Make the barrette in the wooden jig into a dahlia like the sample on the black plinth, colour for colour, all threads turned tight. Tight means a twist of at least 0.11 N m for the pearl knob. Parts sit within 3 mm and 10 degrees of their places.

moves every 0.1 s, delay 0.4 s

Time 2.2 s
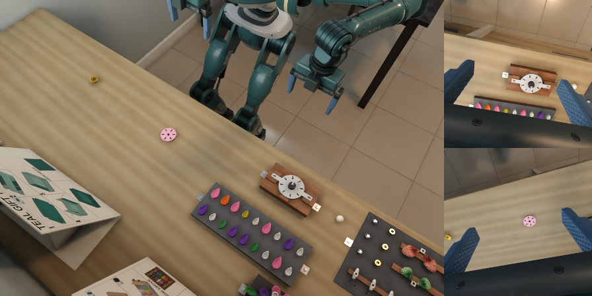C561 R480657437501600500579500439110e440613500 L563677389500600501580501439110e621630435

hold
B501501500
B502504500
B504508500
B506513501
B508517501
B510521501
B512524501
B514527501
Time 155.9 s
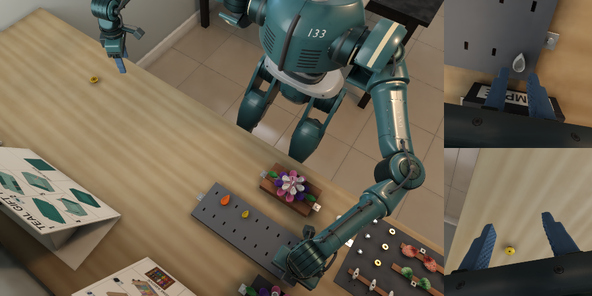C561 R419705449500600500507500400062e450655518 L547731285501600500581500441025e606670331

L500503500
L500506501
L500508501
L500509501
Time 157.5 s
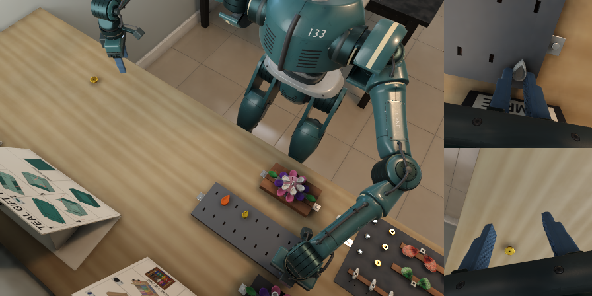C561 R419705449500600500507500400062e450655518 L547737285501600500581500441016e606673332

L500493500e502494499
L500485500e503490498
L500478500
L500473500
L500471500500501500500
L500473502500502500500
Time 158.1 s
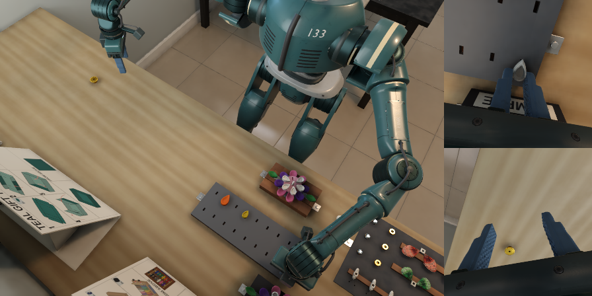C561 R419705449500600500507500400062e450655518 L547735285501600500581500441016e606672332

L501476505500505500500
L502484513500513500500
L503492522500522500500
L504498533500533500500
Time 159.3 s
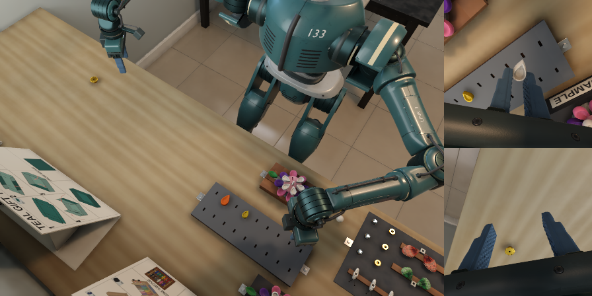C561 R419706449500600500507500400062e450655518 L551717311500600500499500400016e623665332

L507500552500554500500e505496501
L507500549500550500500
L506501542500544499500
L505502532501533499500
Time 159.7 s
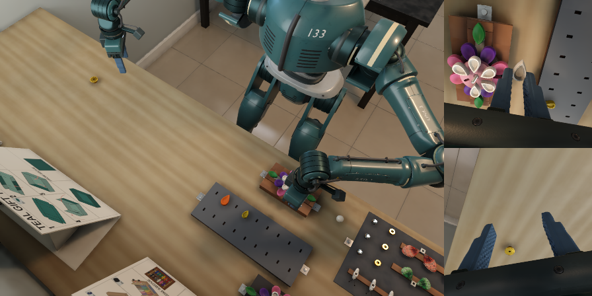C561 R419705449500600500507500400062e450655518 L554718333500600499428500431016e630665334

L503504522501523500500
L501507513501513500500
L500509506500506500500
L500509502
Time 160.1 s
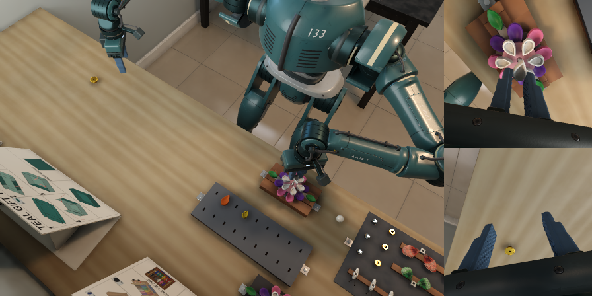C561 R419705449500600500507500400062e450655518 L557718354500600499400500496016e630665334

L500507500
hold
L500501500
hold
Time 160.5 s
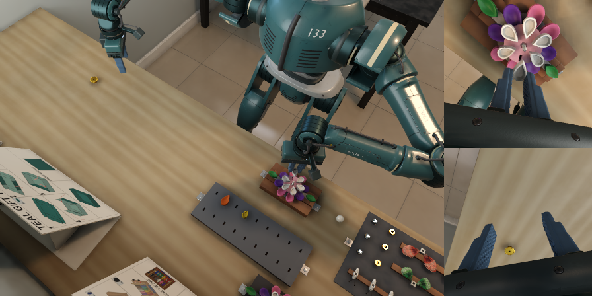C561 R419705449500600500507500400062e450655518 L558721357500600500400500509016e629666334

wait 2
L500501500
L500503500
L500505500
L500506500
L500506501
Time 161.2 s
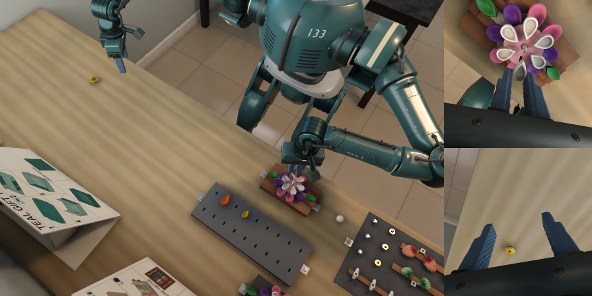C561 R419705449500600500507500400062e450655518 L558722357500600500400500509016e630667334

L500505501
L500505500
L500504500
L500503500
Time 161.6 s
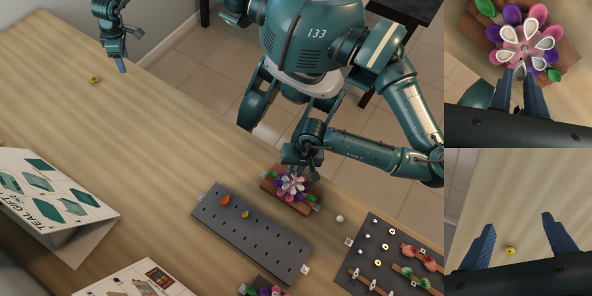C561 R419705449500600500507500400062e450655518 L558724357500600500400500509016e630668334

L500503500
L500503500
L500503500
hold
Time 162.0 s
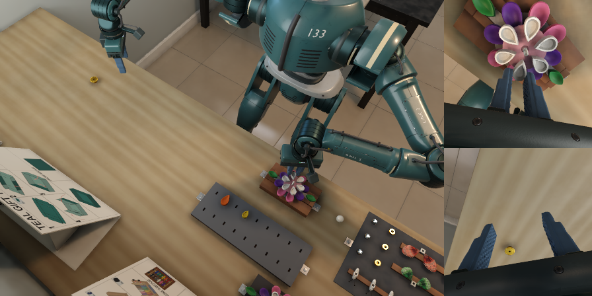C561 R419705449500600500507500400062e450655518 L558726358500600500400500509016e630668334

L500501500500500500510
L500500500500500500506
hold
hold
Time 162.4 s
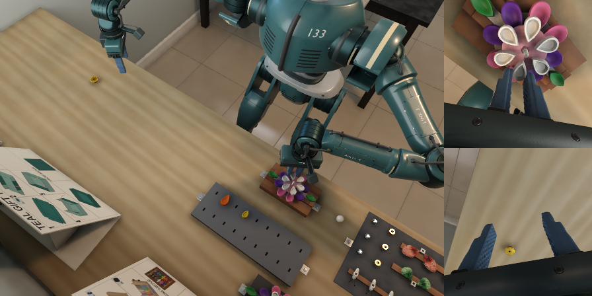C561 R419705449500600500507500400062e450655518 L558727358500600500400500509016e630669334

hold
hold
R498501501500501500484 L500499501
R496503501 L500497501
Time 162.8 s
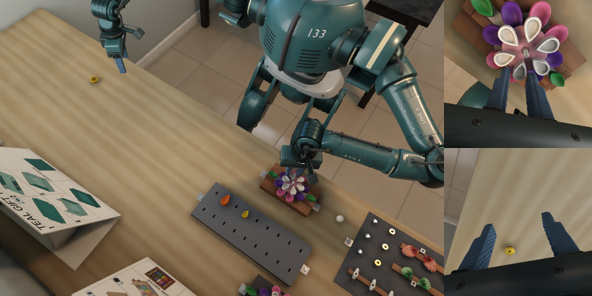C561 R419705449500600500507500400062e450655518 L558727358500600500400500509022e630669334

R489507503500502500500 L500492501
R482511506500504500500 L500487501
R474516509500506499500 L501481501
R468520510500507499500 L502478499
R465522510500508500500 L506477494500499500500
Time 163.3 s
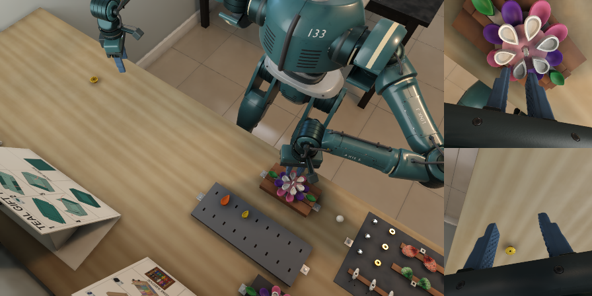C561 R417707450500600500505500400046e450655517 L558726358500600500400500509022e629669334

R464523511500509501500 L511477489500498500500
R463522512500509501500 L520477482500496500500
R463522512500508500500 L528478475500495500500
R464522511500508500500 L535481468500494500500
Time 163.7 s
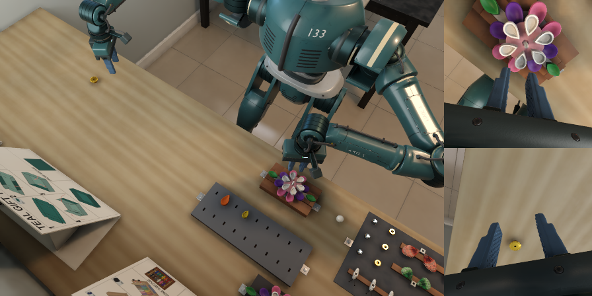C561 R404715454501600500495500400046e448655514 L559717357500600500400500508022e631665334

R466522510500508501500 L539485464500494500500
R471519509500506501500 L541491462500493499500
R478516507500505501500 L541496462500493499500
R487513503 L541499462500493500500
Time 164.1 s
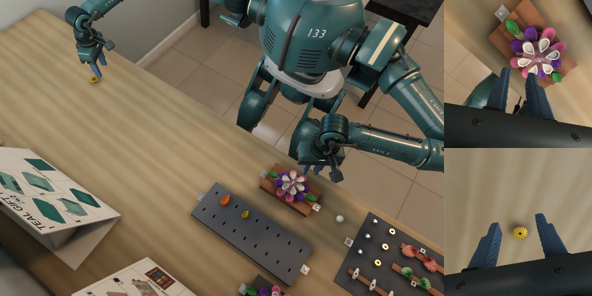C561 R389724459501600500483500401046e445655507 L569708347499600500400499502022e645660339

R494512501e496496489 L541500462500493500500e517495515
R497509501 L541500462500492500500e520494520
R498505500500501500500 L541500463499492500500
R501504500 L539500465499493500500
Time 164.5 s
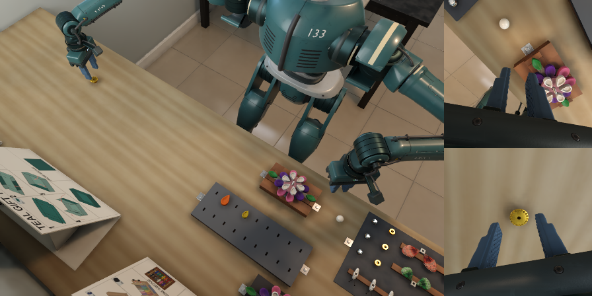C561 R380731462500600500476500403046e442657500 L586706332500600500400500492022e660657350

L534500468500494499500
L527500475500496500500
L520500482499497500500
L512500489
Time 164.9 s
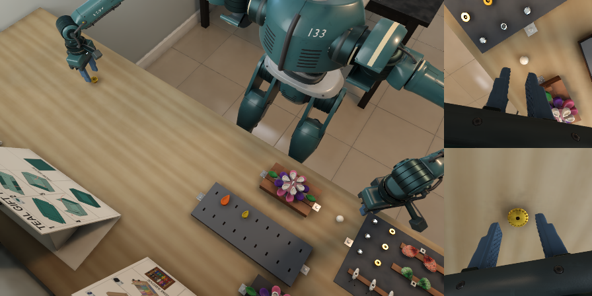C561 R379734462501600500475501403046e441656498 L601706318499600500402499482022e666655356

L505500494
L501500498500499500500
hold
hold
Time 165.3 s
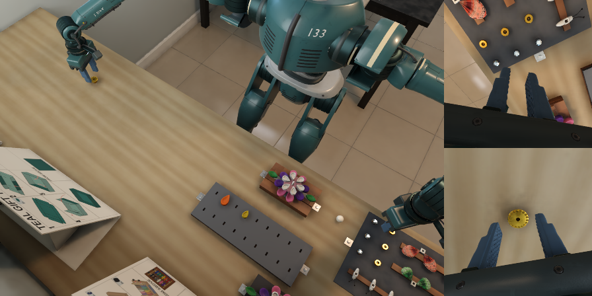C561 R379734462501600500475501403046e441656498 L612706309499600500403499477022e668654359

R499501500
R499502500
R500505500
R500508500
R500510500
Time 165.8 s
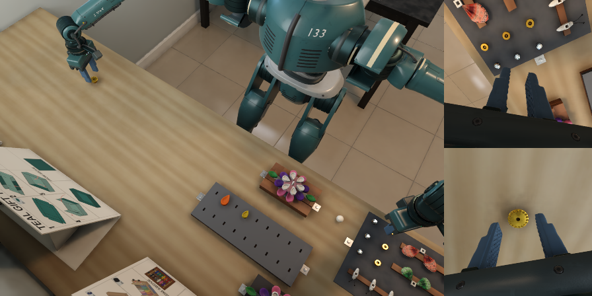C561 R379734462501600500475501403046e441656498 L613706308499600500403499475022e668654359

R500510500
R500507500
R500505500
hold
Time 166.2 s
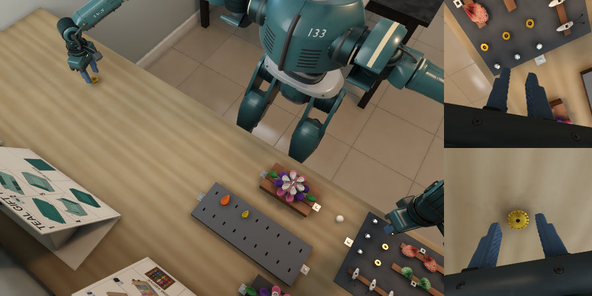C561 R379736462501600500475500403046e441656497 L612706308499600500403499475022e668654359

hold
hold
R500500500500500500480
hold
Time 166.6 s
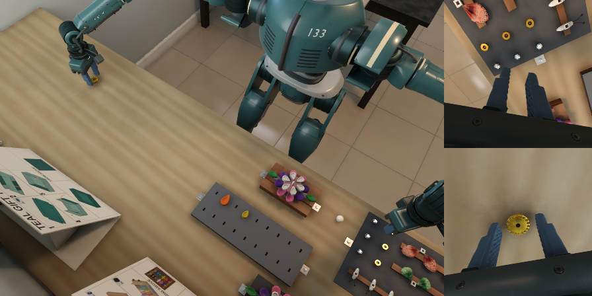C561 R379739462501600500475501403046e440658496 L612706308499600500403499476022e668654359

hold
hold
hold
hold
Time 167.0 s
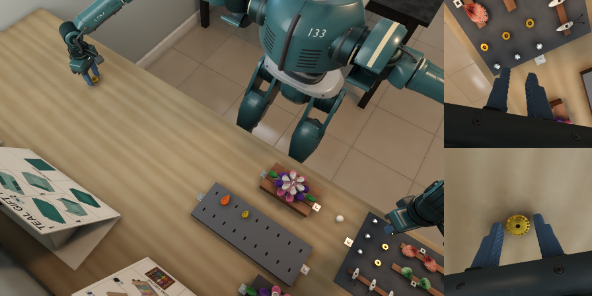C561 R379739462501600500475501403032e440658496 L612706308499600500403499476022e668654359

R500500500500500500496
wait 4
R500497500
R500492500
R500482500
R501474500
R504466498
R510463495
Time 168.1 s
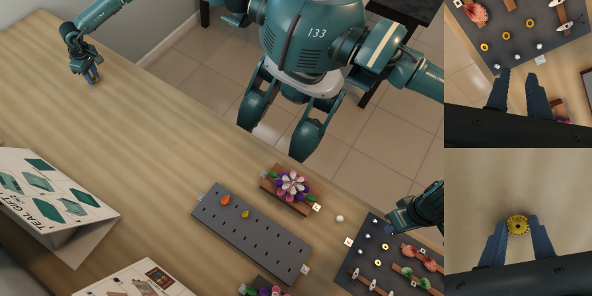C561 R379739462501600501475501403029e440657496 L612706308499600500403499475022e668654359

R520462487
R531463480
R543468473
R553475467501500500500
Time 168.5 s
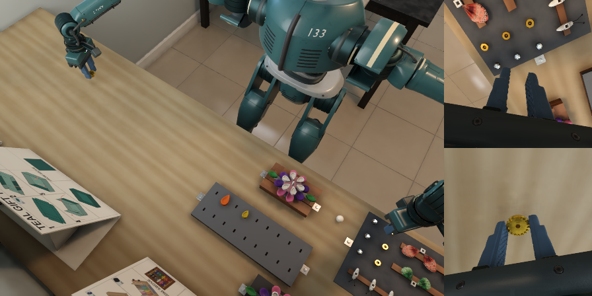C561 R380729462500600500475500403029e442655500 L612706308499600500403499475022e668654359

R559486463
R561494461
R561500461
R561501461
